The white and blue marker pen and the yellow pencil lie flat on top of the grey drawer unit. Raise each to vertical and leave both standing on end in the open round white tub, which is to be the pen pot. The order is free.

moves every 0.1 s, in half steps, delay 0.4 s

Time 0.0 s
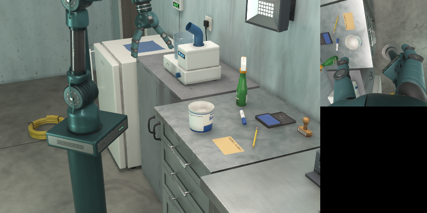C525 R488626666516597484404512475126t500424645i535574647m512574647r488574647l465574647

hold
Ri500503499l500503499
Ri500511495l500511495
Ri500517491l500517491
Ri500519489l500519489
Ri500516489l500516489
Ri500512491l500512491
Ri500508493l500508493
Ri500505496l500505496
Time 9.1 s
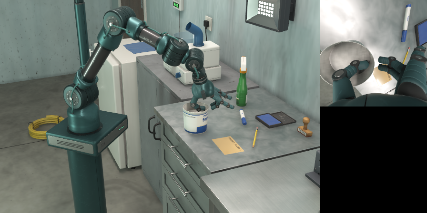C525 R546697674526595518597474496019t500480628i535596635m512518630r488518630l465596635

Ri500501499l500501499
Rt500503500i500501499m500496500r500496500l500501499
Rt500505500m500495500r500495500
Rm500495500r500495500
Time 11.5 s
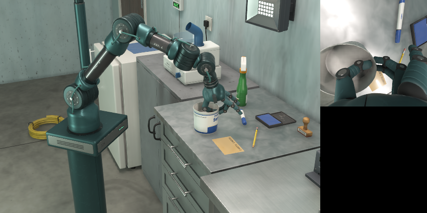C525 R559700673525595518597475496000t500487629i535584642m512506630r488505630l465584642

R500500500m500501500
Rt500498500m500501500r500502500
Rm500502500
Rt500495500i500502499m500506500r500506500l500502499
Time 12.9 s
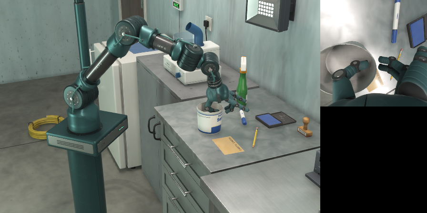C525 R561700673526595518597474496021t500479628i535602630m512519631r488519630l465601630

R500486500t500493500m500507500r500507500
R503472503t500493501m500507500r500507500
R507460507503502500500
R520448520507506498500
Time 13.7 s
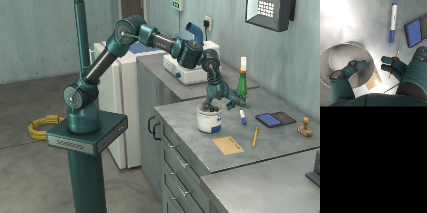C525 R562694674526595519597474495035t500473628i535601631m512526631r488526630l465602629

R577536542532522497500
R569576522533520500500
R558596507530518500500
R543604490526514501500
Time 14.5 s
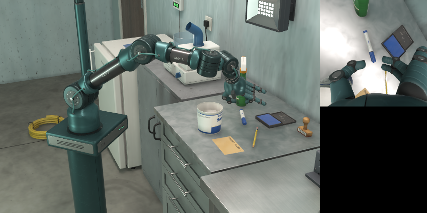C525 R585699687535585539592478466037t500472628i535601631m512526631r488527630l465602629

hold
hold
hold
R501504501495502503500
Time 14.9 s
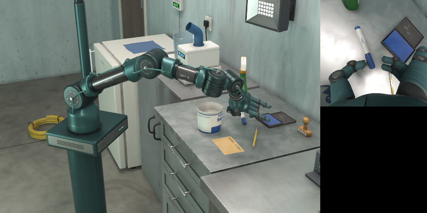C525 R588711685536582545590482461037t500472628i535601631m512526631r488527630l465602629

R501510501488502505500
R503520503479504508500
R501528501477506511500
R500532503481504510500
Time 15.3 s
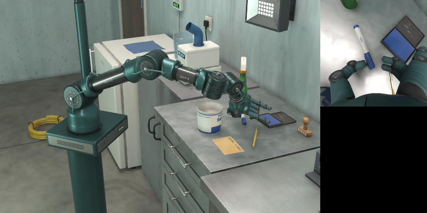C525 R588711685536582545590482461037t500472628i535601631m512526631r488527630l465602629

R500530500488502505500
R500524500
R503516500
hold
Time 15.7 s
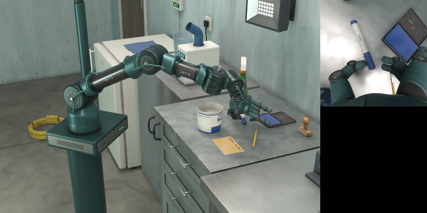C525 R589715685532588534590482460037t500472628i535601631m512526631r488527630l465602629

Rt500501501i500502498m500498500r500499500
Rt500504502m500495500r500495500
R501510499m500495500
Ri500502498m500495500r500495500
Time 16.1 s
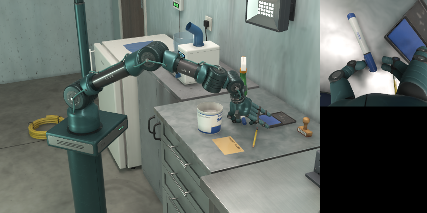C525 R589718685531590530590482461036t500472627i535601631m512526631r488527630l465602629

Rm500495500r500495500
R503510500t500502501m500495500r500495500
Rt500502501m500495500r500495500
Rt500503501m500495500r500495500
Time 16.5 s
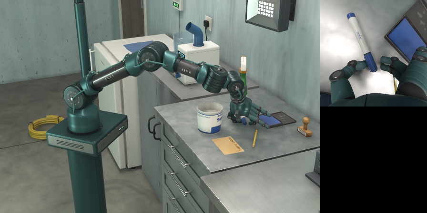C525 R588719685531590530590482461030t500474627i535601631m512522631r488523630l465602629

Rt500498502m500495500r500501500
Rm500495500
Rm500495500r500502500
Rm500495500
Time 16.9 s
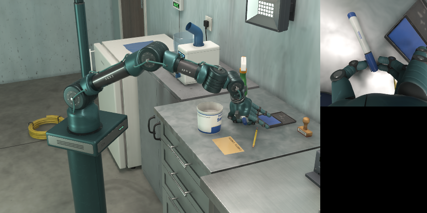C525 R588719685531590530590482461022t500476627i535600631m512516631r488517630l465602629

Rm500495500
Rt500500502m500499500
Rt500505500i500501499m500498498r500497499l500498502
Rt500509498i500498501m500495496r500493497l500495504
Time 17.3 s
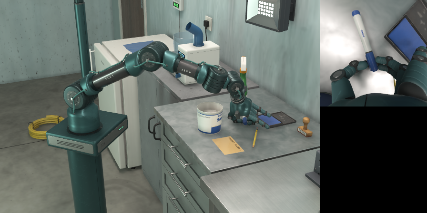C525 R589719685531590530590482461019t500477626i535600631m512511631r488518631l465602629

Rt500511497i500495504m500492495r500491496l500494505
Ri500494505l500494505
Ri500496503m500489495r500492497l500494505
Rt500509497i500497502m500489494l500493505
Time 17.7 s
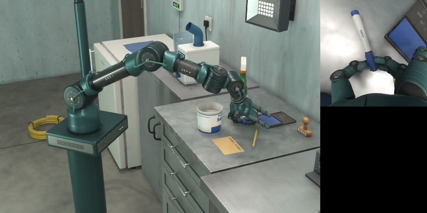C525 R589719685531590530590482461017t500478626i535599632m512509631r488517630l465602630

Ri500497502l500493504
Ri500497502l500493504
R500504500t500505498i500499500m500494497r500496498l500499501
R500500500t500500499i500501499m500499500r500500501l500503499
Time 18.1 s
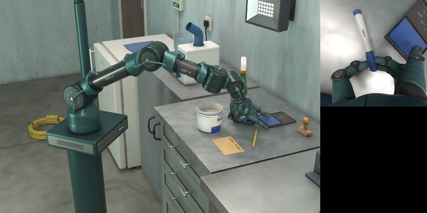C525 R589719685531590530590482461015t500480626i535592638m512510631r488516630l465594636

R501496501t500499500m500501500r500501500
Rt500499500
R502498504t500499500m500501500r500501499l500500499
Rt500499500i500501500m500502500l500502499
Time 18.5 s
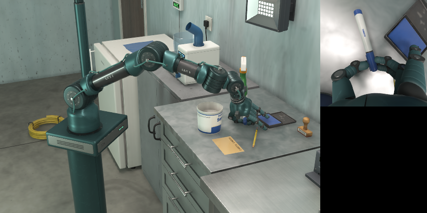C525 R589719685531590530590482461015t500480626i535588640m512510631r488516630l465591638

Rt500501502i500513490m500497499l500510492
Rt500502502m500494499
hold
Rt500504500i500503497m500499499r500499500
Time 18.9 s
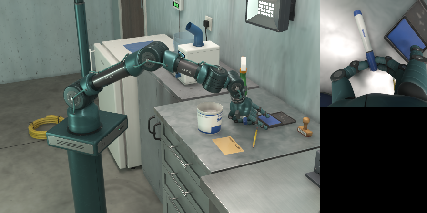C525 R589718686531590530590482461018t500478626i535590639m512511631r488518630l465592638

Rt500508497i500498501m500496496r500496499l500499500
Rt500511495i500495505m500492494r500493497l500496504
Rt500511494i500494505m500490493r500492496l500493505
Rt500511495i500494505m500489493r500492497l500494505
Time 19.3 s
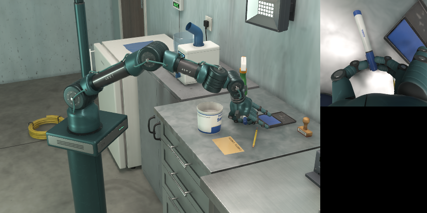C525 R589718686531590530590482461017t500478628i535602630m512509632r488518630l465601631

Rt500508497i500494505m500491495r500495498l500493505
Ri500493505l500493504
Ri500493504l500494504
Ri500495503r500495498l500495503
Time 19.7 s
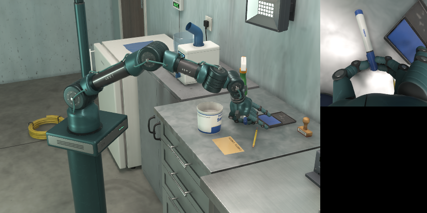C525 R589718686531590530590482461014t500481627i535597634m512511632r488516630l465595636

Rt500504498i500501500m500495497r500497499l500498501
R500500500t500499500i500503498m500499500r500499500l500501499
Ri500503498m500501500r500501500
Rt500499500
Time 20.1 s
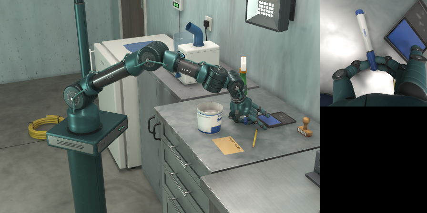C525 R589718686531590530590482461014t500481628i535588640m512511632r488516630l465588640

Rt500499500i500502499m500502500
Rt500499500r500501500
Rt500495500m500505500r500505500l500501499
Rt500492501i500505496m500509499r500508500l500507495
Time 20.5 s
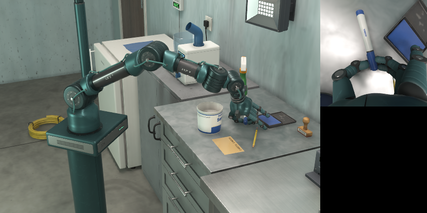C525 R589718686531590530590482461017t500480628i535591638m512512632r488518630l465589640

Rt500494501m500509499r500506500l500510493
R500498500t500497501i500507494r500502500l500509493
Ri500507494m500503499r500499500l500507494
Ri500507494r500498500
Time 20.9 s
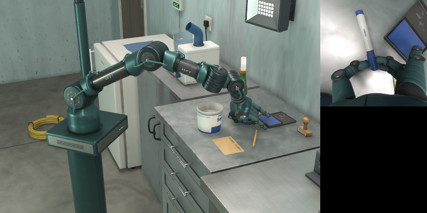C525 R589718686531590530590482461024t500477628i535594637m512516632r488522630l465591638

Rt500501500i500506494r500498500l500503497
Rt500501500i500504496l500502499
R500500503i500503497
R500502506t500501500i500504496
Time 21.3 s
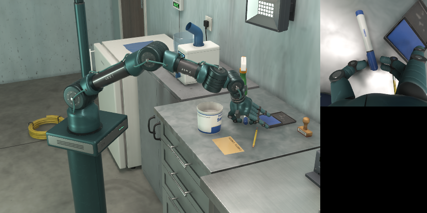C525 R589718686531590530590482461031t500474628i535599633m512522631r488524630l465601631

R502502507t500504500i500503497m500496500r500497500
Rt500505500m500495500r500495500
Rm500495500
R500500500t500504500m500495500r500495500
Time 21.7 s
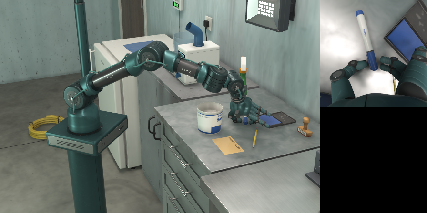C525 R589718686531590530590482461030t500474628i535600632m512522631r488523630l465603629

Rt500503500m500495500r500495500
Rt500498500m500495500r500495500
Rm500495500r500501500
Rm500495500
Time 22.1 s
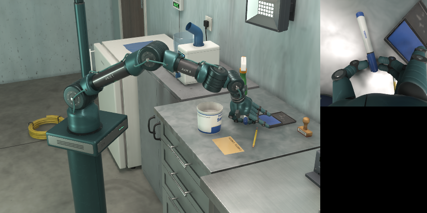C525 R589718687531590530590482461021t500478628i535599633m512517631r488518630l465603629

Rm500495500
Rm500495500
Rt500505499i500503497m500498499r500497499l500499501
Rt500508497i500499500m500497497r500494498l500496503
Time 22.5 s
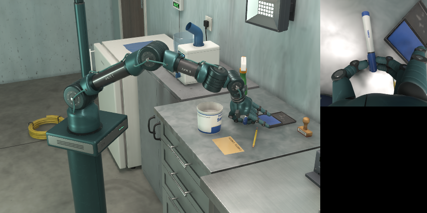C525 R589718687531590530590482461018t500477629i535599633m512511631r488517631l465603629

Rt500510496i500497503m500496496r500493497l500493506
Ri500495504m500494496l500494505
Rt500508497i500496503m500492495r500494498l500494505
Ri500496503l500494505
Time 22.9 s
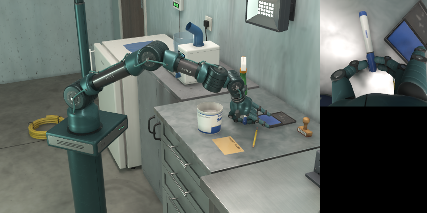C525 R589718687531590530590482461016t500478628i535597634m512510631r488515630l465601631

Ri500496502l500494504
Ri500497502
Ri500498501l500496502
Ri500495503m500491495l500495503
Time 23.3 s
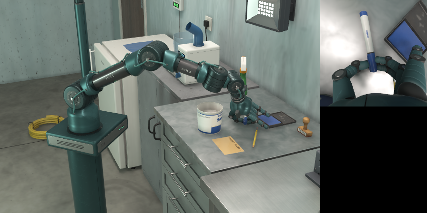C525 R589718687531590530590482461014t500480628i535592638m512511631r488515630l465594637

R500498500i500496502l500494503
R501496501i500496502l500494503
R503490500t500508497i500497502m500491494r500494497
R503482500499500499500t500509496i500496502m500490493r500493496l500494503
R501466499497500495500i500497501l500495503
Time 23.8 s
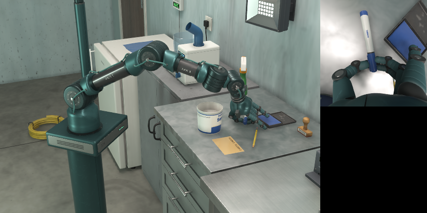C525 R589718686531590530590482461014t500480628i535586642m512511631r488514630l465587641

R497446497494500492500i500499500l500496502
R490422493488500487500i500498501
R480404490479498484500i500497501r500493497
R469388483471496482500
